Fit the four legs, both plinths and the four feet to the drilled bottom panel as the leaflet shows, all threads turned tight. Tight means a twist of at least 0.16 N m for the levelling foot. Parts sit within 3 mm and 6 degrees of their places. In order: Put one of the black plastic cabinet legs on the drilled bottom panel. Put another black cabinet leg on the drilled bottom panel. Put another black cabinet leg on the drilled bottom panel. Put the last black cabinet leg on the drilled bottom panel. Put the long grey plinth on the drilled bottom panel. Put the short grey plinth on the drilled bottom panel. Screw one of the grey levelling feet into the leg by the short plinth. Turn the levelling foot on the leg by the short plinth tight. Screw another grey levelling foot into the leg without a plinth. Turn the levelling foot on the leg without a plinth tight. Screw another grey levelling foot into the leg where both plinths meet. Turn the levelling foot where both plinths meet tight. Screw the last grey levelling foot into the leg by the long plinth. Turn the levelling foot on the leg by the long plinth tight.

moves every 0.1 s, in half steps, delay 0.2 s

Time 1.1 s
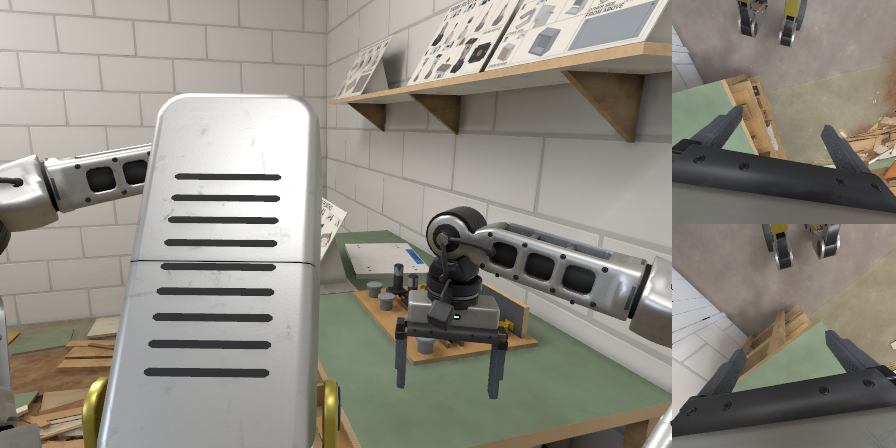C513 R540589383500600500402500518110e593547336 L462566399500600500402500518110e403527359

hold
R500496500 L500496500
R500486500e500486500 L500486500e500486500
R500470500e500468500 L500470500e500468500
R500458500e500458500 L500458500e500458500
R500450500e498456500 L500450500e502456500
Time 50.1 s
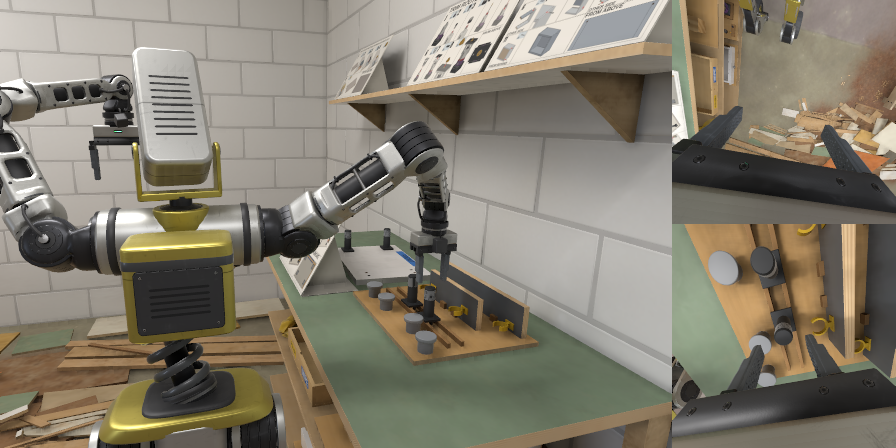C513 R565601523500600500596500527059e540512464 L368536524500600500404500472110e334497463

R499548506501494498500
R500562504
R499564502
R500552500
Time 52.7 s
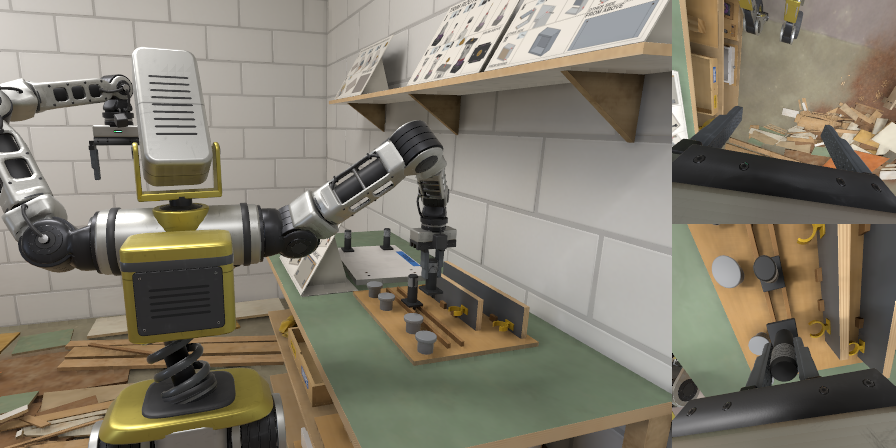C513 R566597525501600500596499529028e540512465 L368536524500600500404500472110e334497463

R564502583500506500500
R565504581501506498500
R559506574
R552506566501504498500
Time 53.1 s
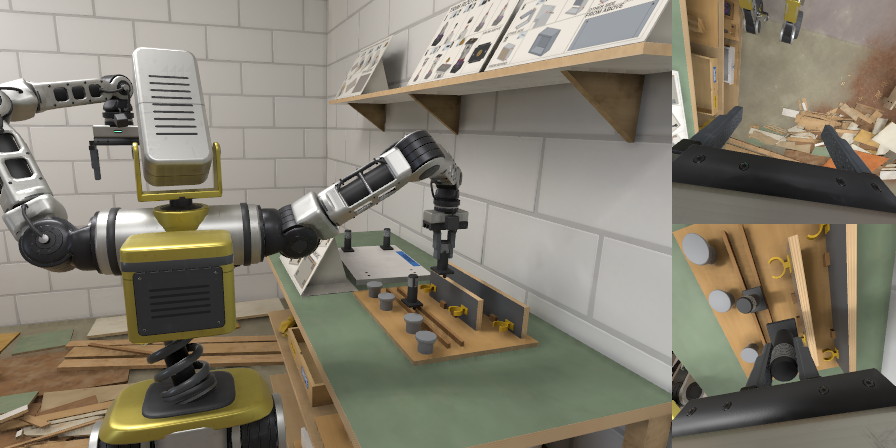C513 R577590540499600500597501526028e545518478 L368536525500600500404500472110e334497463

R544504555501504498500
R536504545501504498500
R526504529
R514504512
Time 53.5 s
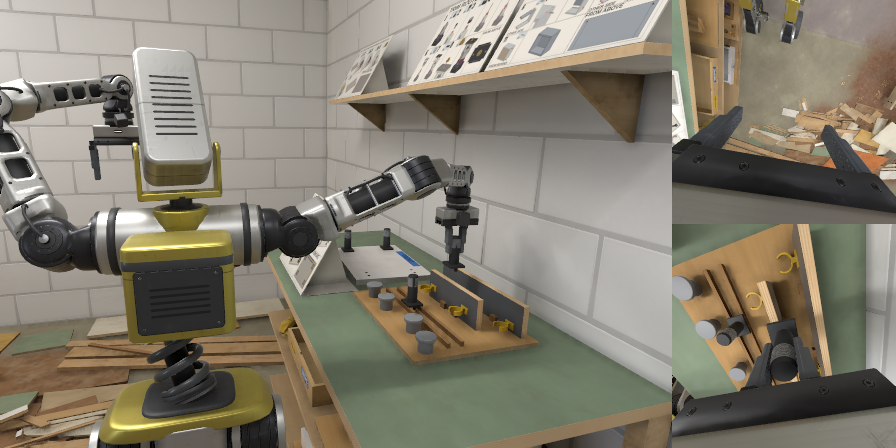C513 R589591556500600500597500522028e547533499 L368536525500600500404500472110e334497463

hold
hold
hold
B502500500
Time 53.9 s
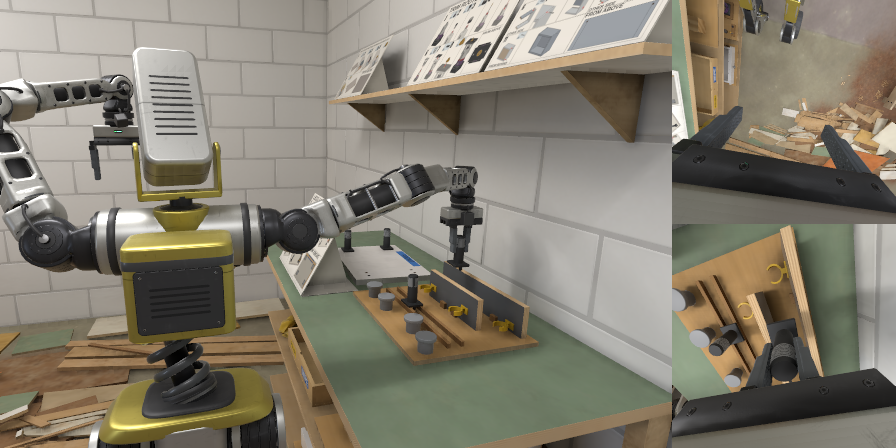C513 R592591558500600500598500522028e546535502 L368536524500600500404500472110e334497463

B510500500
R499500502 B521500500
B533500501
B544500501
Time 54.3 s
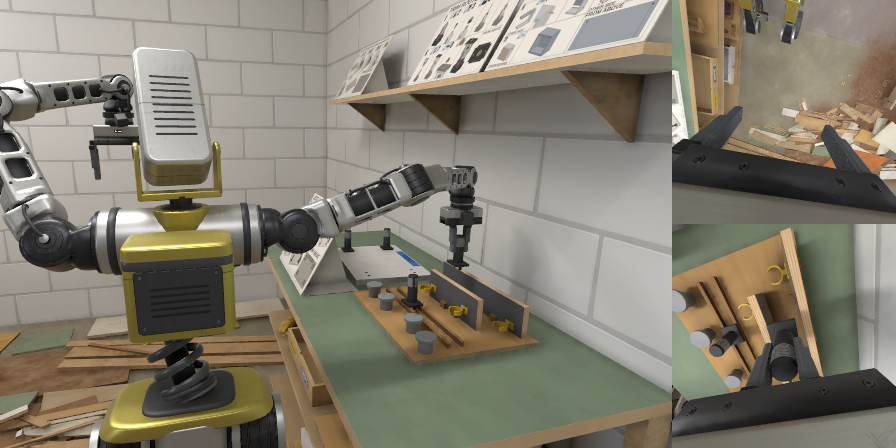C513 R591591560500600501598500522028e545535506 L368535527500600500404500472110e333497467

B553500501
B558500501
B561500501
B563500501
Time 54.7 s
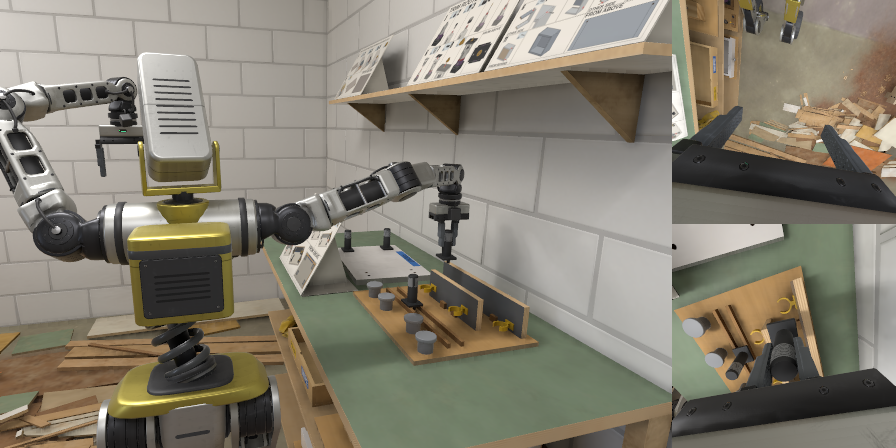C513 R586591578500600500598500522028e540535522 L362536543500600500404500472110e328497482

B562500500
B557500500
B550500501
B542500501
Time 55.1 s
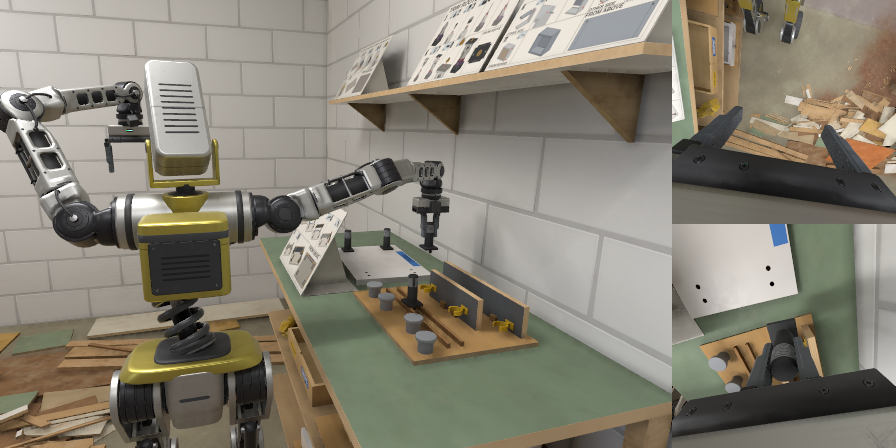C513 R578591605500600500598500522028e532535549 L354536570500600500404500472110e320497508

B532500501
B521500500
hold
hold
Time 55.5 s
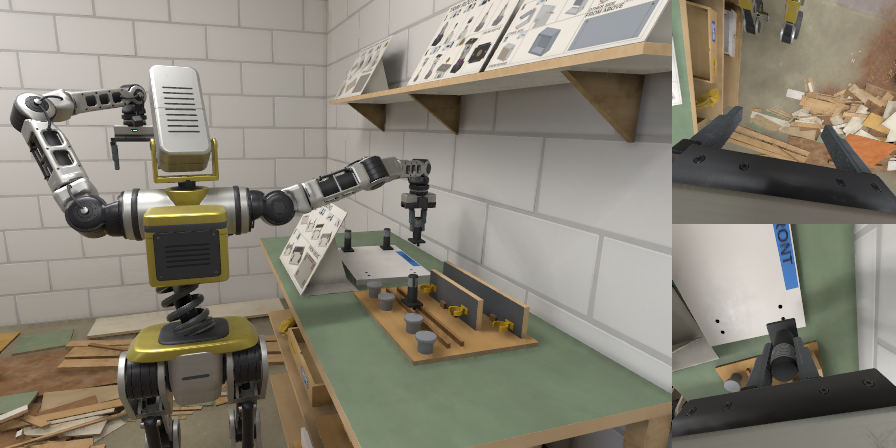C513 R572591624500600500597500522028e527535567 L349536589500600500404500471110e315497527

hold
hold
hold
hold
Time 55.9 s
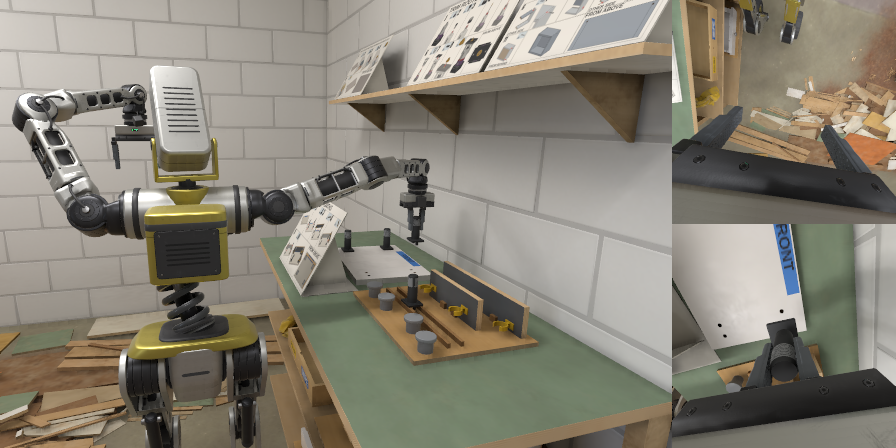C513 R572591625500600500598500522028e526535569 L348536590500600500404500471110e314497528

hold
hold
R497524501
R496550500
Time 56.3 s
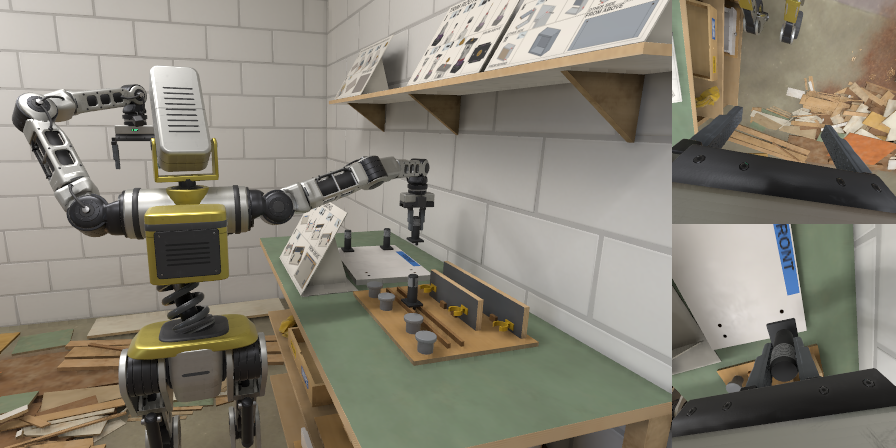C513 R572591625500600500598500522028e526535569 L348536590500600500404500471110e314497528

R498570499499502502500
R500576500
R500562500500500500500
R500540500
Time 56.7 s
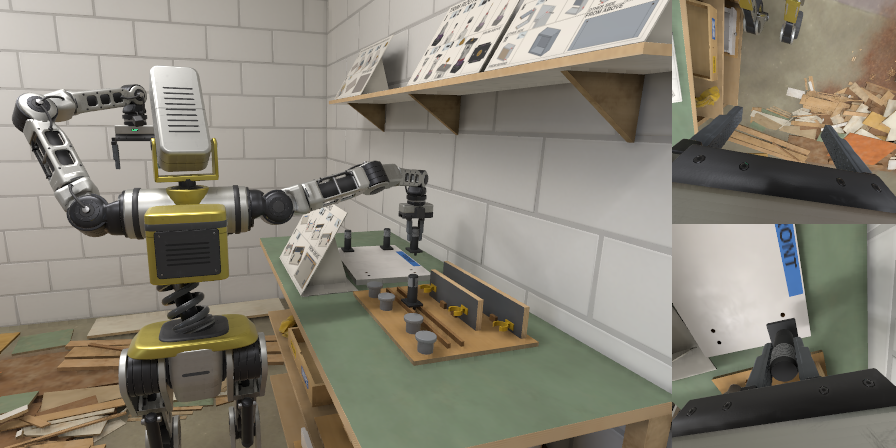C513 R571603625500600500598501521028e528539569 L348536590500600500404500471110e314497528

R500518500
hold
hold
hold
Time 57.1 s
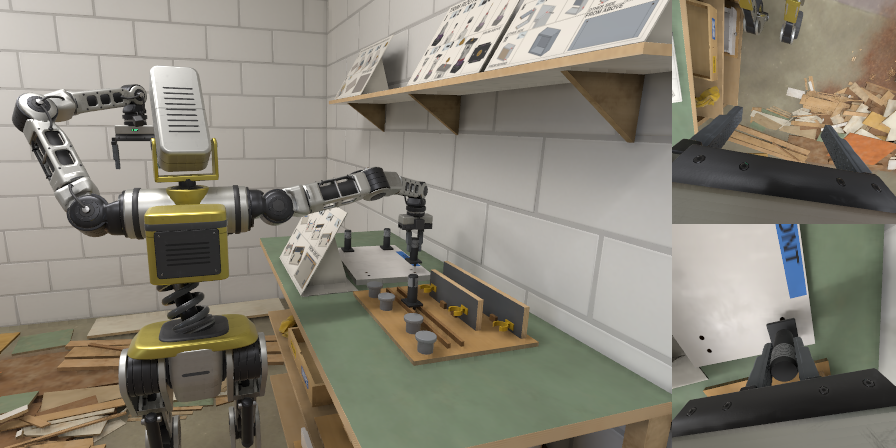C513 R571611625500600500598500522028e528543569 L348536590500600500404500471110e314497528

hold
hold
hold
hold
R500500500
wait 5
R499500497
hold
R500500500
hold
R500502500
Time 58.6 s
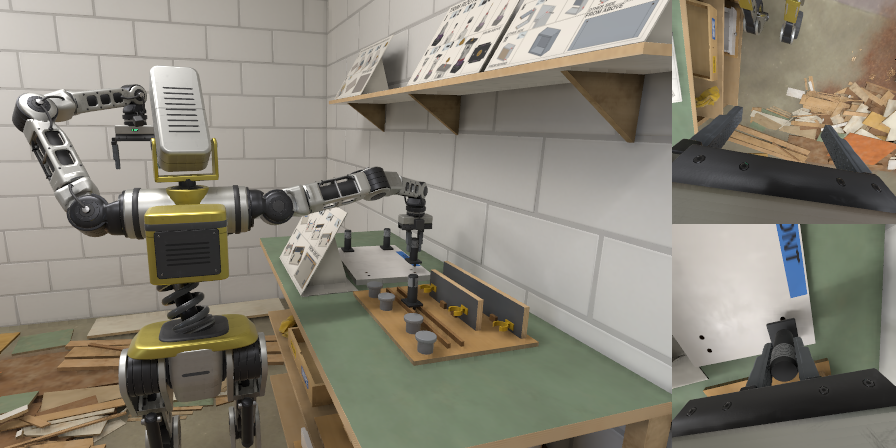C513 R571611625500600500598500522028e529543568 L348536590500600500404500471110e314497528

R502516501
R501530503503498499500
R502532501
R500524500
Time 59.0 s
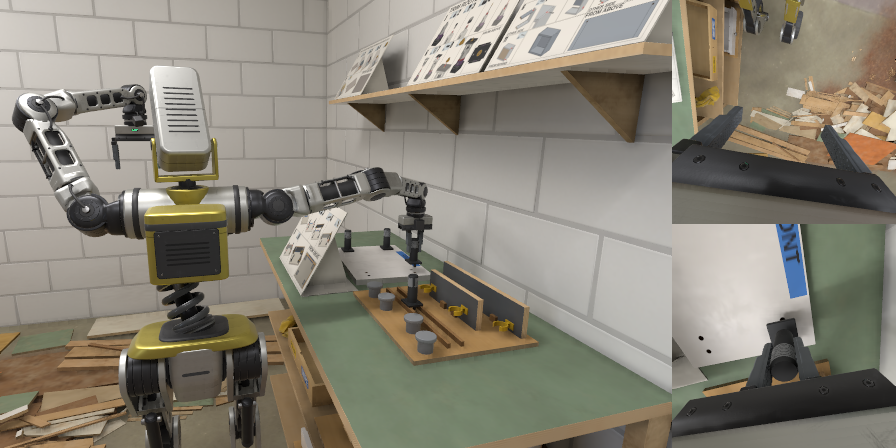C513 R571612625500600500598500522028e529544569 L348536590500600500404500471110e314497528

R500524500
R500524500
R500516500
hold
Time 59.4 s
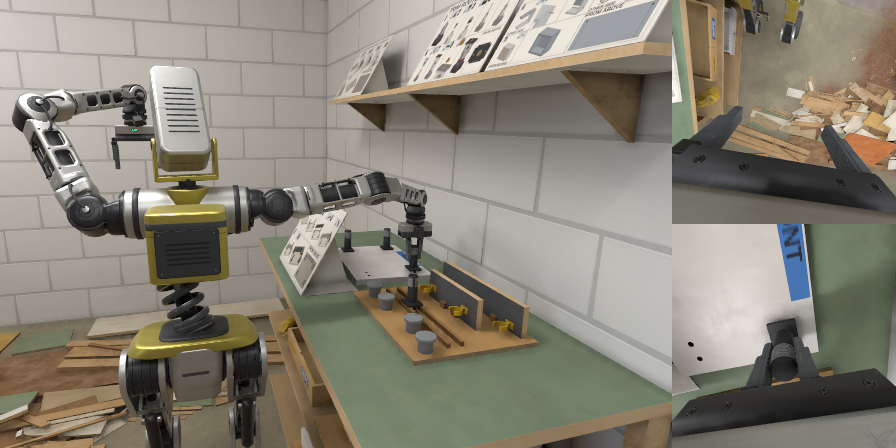C513 R571618625500600501597500522028e529547568 L348536590500600500404500471110e314497528

hold
hold
R500506500500500500513
hold
hold
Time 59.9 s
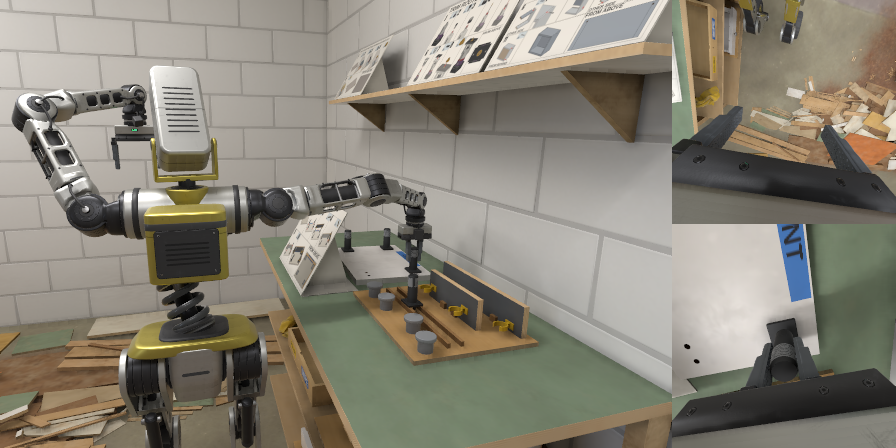C513 R571620625500600501597499522028e529548569 L348536590500600500404500471110e314497528

hold
R500484500
R500458500499500502500
R500428500
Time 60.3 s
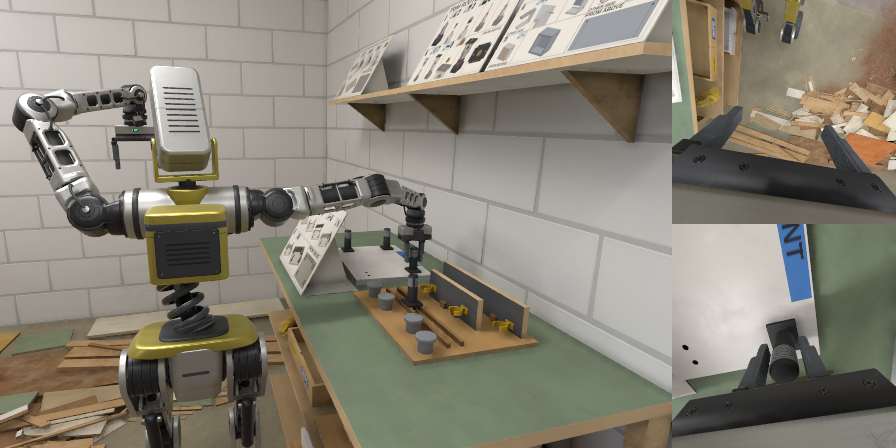C513 R571620625500600501597499522041e529548569 L348536590500600500404500471110e314497528

R500404500
R494396504498506499500
R482400509497518501500
R468424515499528502518
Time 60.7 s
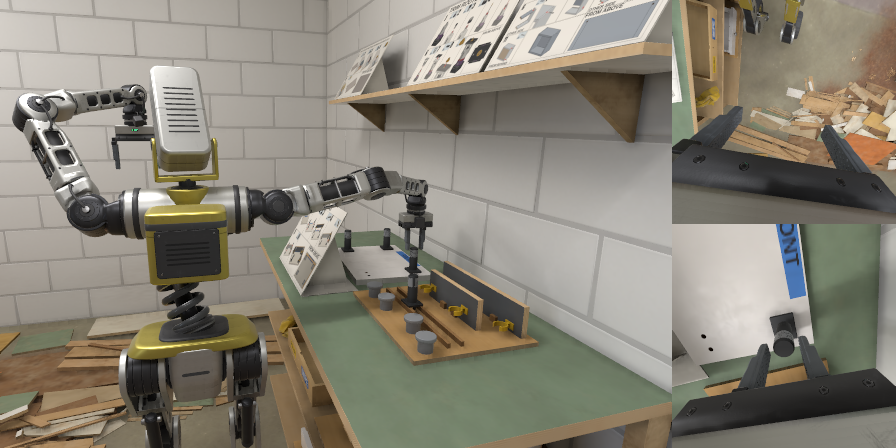C513 R571603626500600501598500522041e528539568 L348536590500600500404500471110e314497528

R459460519500534500500
R467488517500528500500
R485498508
hold
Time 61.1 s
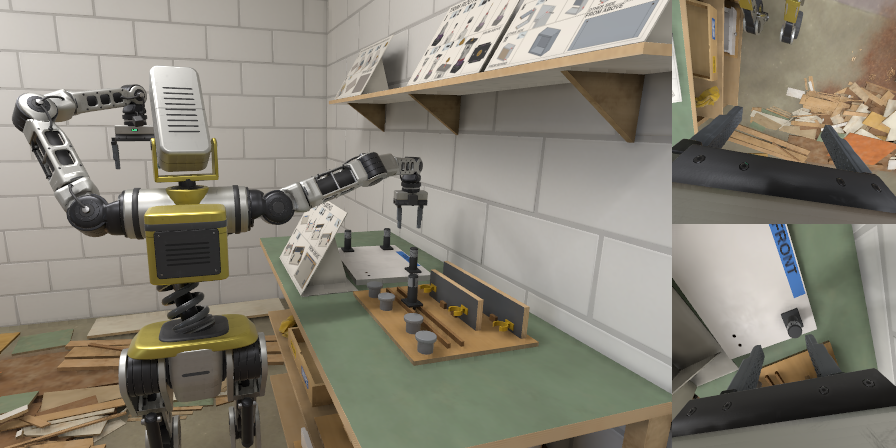C513 R564589629500600500600500501059e525531569 L348536590500600500404500471110e314497528

R500500500500500500500
hold
hold
hold
B496500500
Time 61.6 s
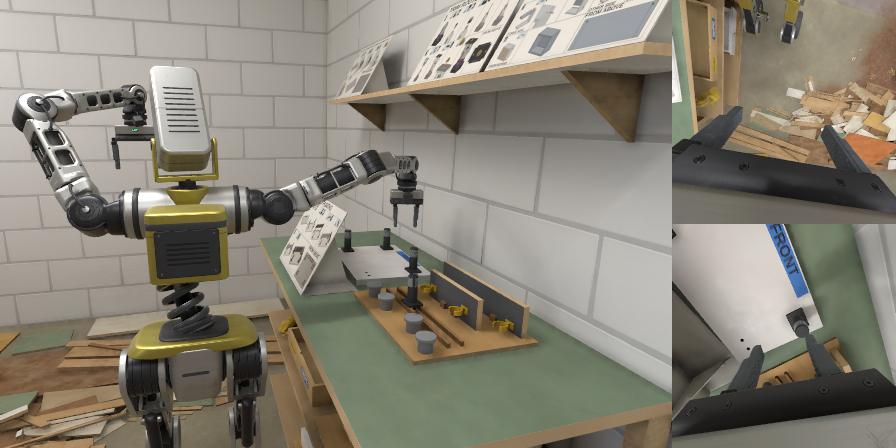C513 R563589630500600500600500498059e525531569 L348536590500600500404500471110e314497528

B484500500
R501500498 B469500500
B456500500
B448500500
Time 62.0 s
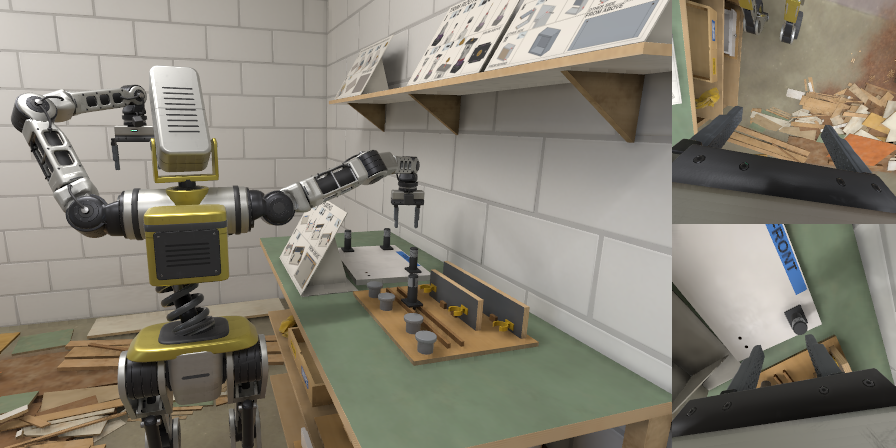C513 R564590626500600499600500498059e526531566 L349536587500600500404500471110e315497526

B445500500
B449500500
B458500500
B471500500
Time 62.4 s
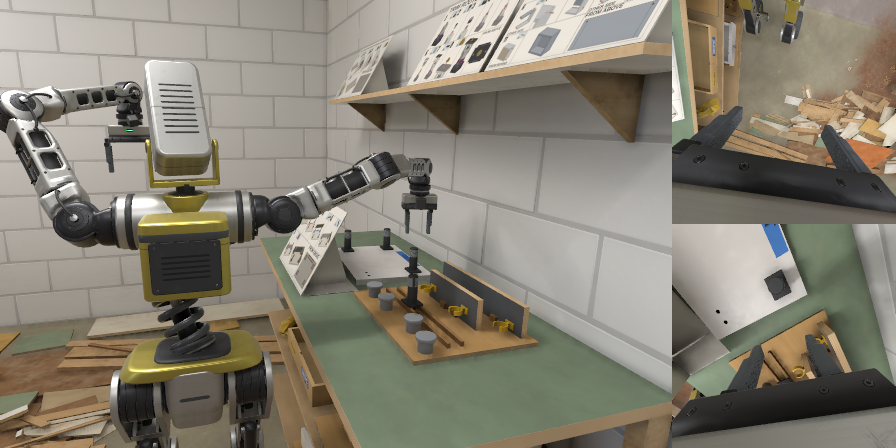C513 R571589603500600500600500498059e532531545 L356536564500600500404500471110e321497505

B487500500
hold
hold
R491500478500520500500e504478471 B499500500
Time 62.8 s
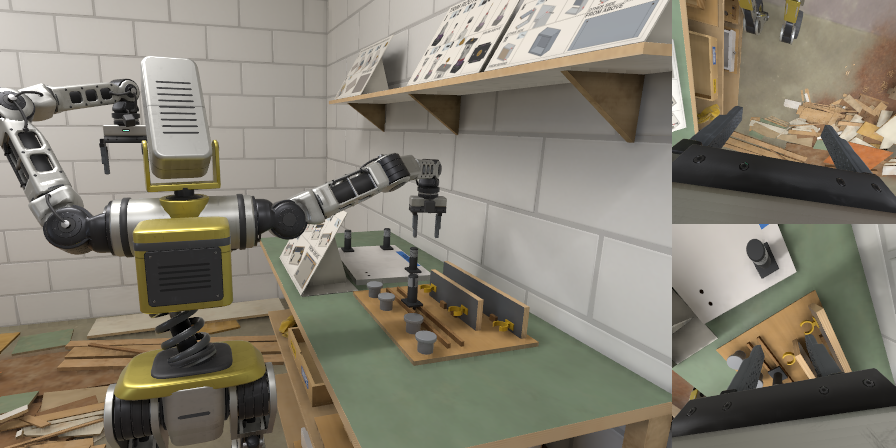C513 R574589593500600500600500498059e536531532 L359536553500600500404500471110e325497492

R483498449500540500500
R475496425501556498500
R468500412500570500500
R463502401499580502500
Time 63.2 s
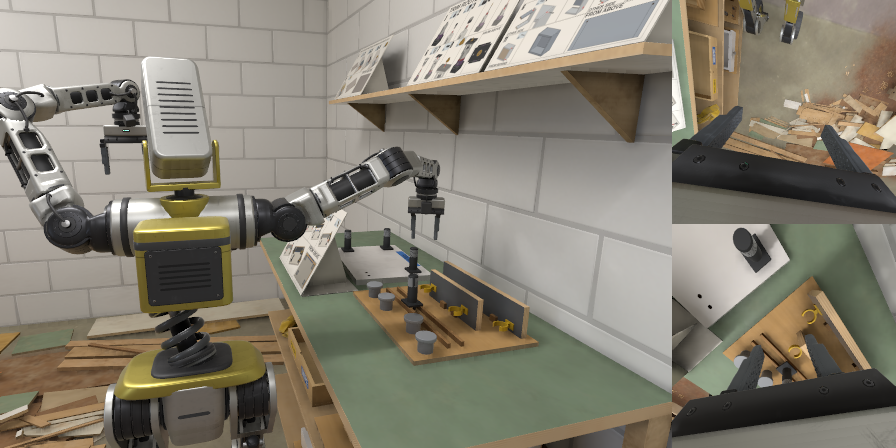C513 R572589586500600500597500478059e537527526 L359536553500600500404500471110e325497492

R462500393499584502500
R463500392498586499500
R464502394498584499500
R470522418499566502500
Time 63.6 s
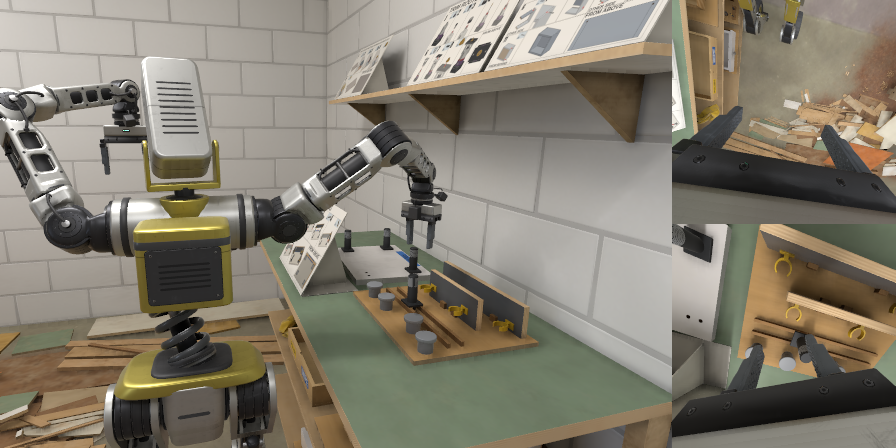C513 R562590561500600500560500420059e529508502 L359536553500600500404500471110e325497492

R480550447499542502500
R490556475497522501500
R497544492
R501524498
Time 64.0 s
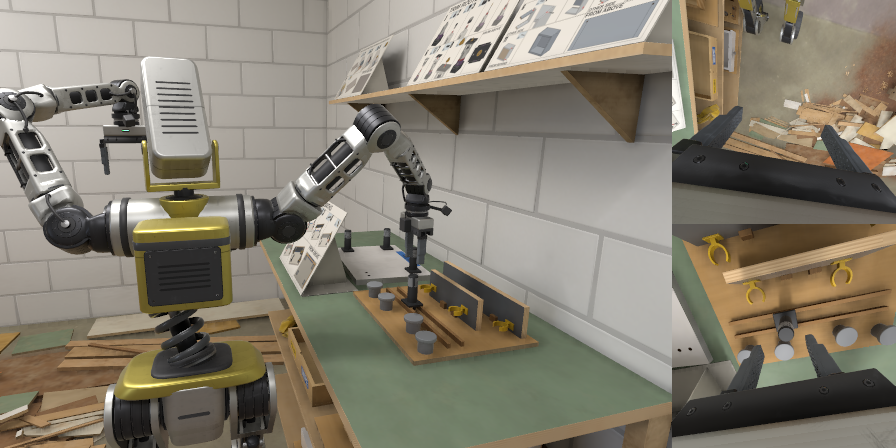C513 R558597548500600500529500404059e524503497 L359536553500600500404500471110e325497492

R500510500
hold
hold
hold
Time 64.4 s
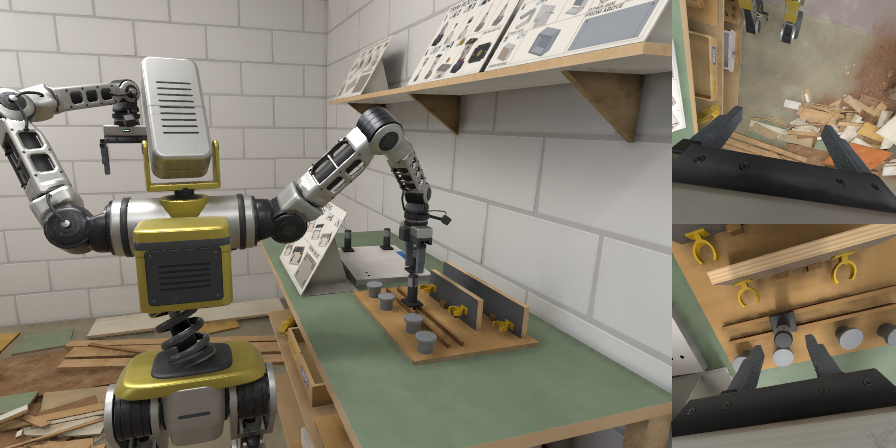C513 R558601547500600500528500404059e526504499 L359536554500600500404500471110e325497492

hold
R499522502
R497546501503498499500
R497562501
R499562502
R500550500
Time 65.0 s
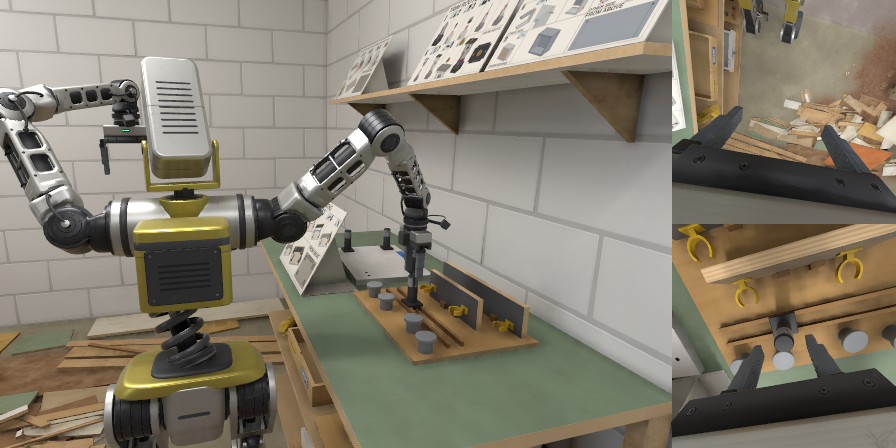C513 R557606547500600500528500404059e527506500 L359536554500600500404500471110e325497492

R502532501
R500516500
hold
R500500500
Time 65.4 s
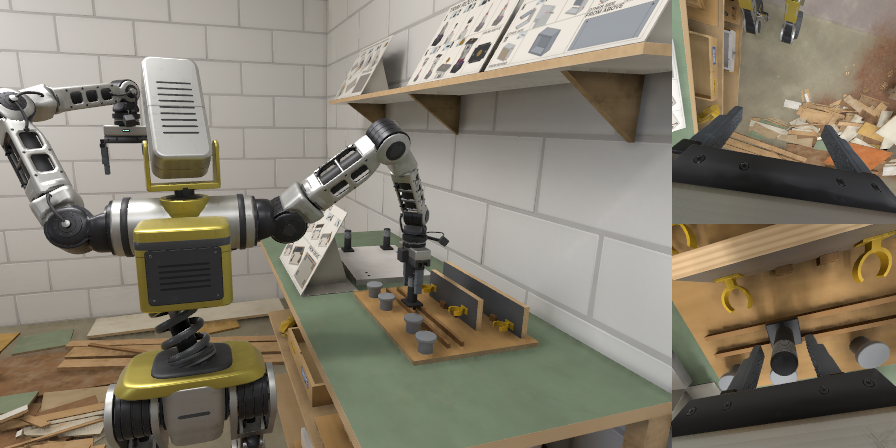C513 R557617548500600501529501404059e531511505 L359536554500600500404500471110e325497492

R500500500500500500460
R500500500500500500460
R500500500500500500460
R500500500500500500490
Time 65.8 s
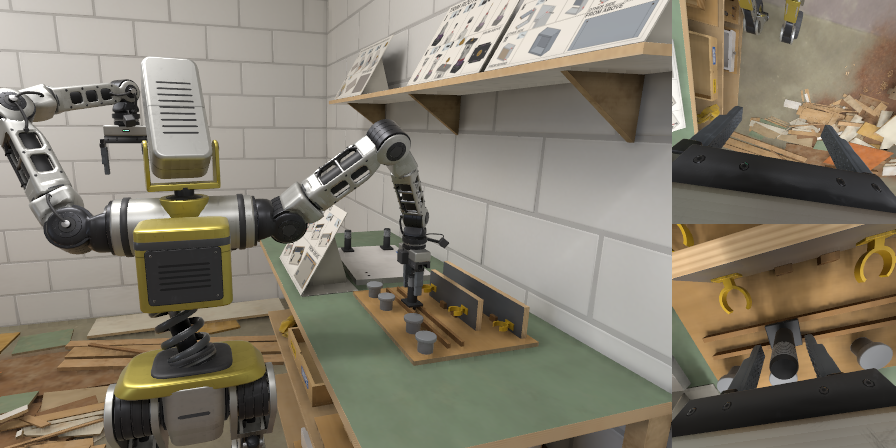C513 R557618548500600501529500404044e531511505 L359536554500600500404500471110e325497492

R500500500500500500490
R500500500500500500490
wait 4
R500472500
R500440500
R500412500
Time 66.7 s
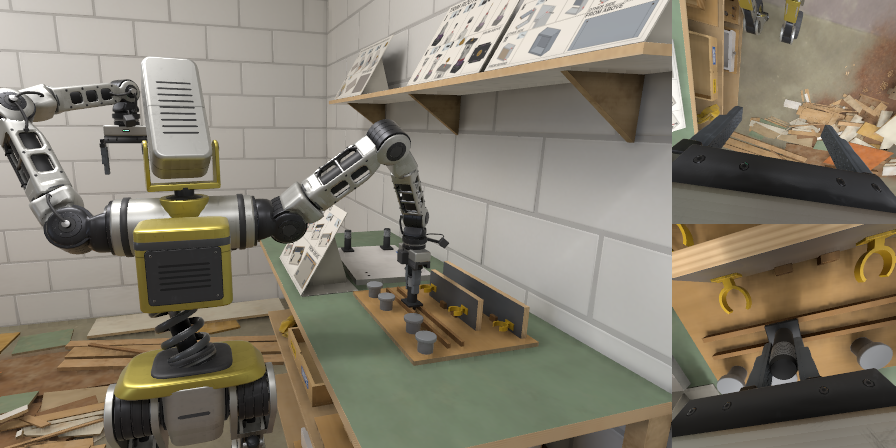C513 R557618547500600500529500404028e531511505 L359536554500600500404500471110e325497492

R500398504497500501500
R500404527
R497422555499502502500e494494508
R496454583e517514533
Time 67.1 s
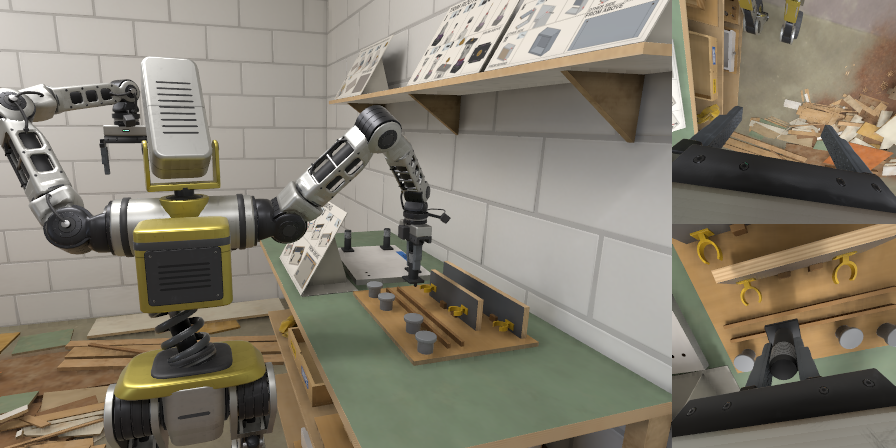C513 R557595550500600500529500404028e524502499 L359536553500600500404500471110e325497492

R495484603500504500500e524524564
R485500609
R473504607
R462502602503504499500
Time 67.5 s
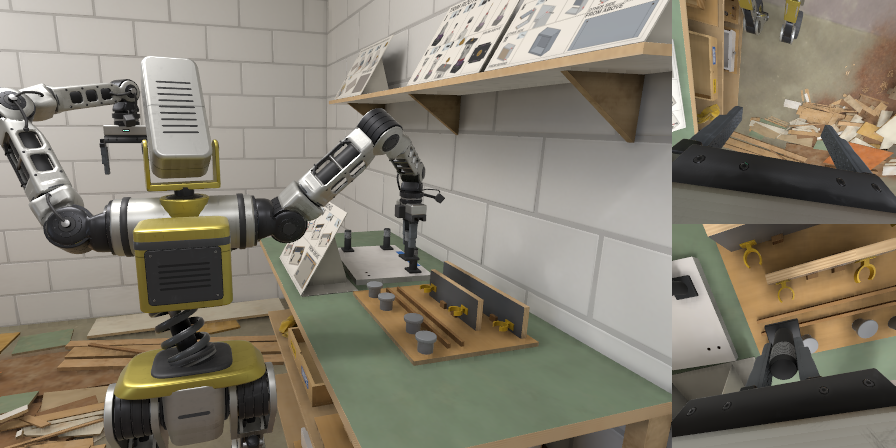C513 R556589568500600499527499404028e526505507 L359536554500600500404500471110e325497492

R454500600
R446500598502504501500
R441500595500504500500
R440500593
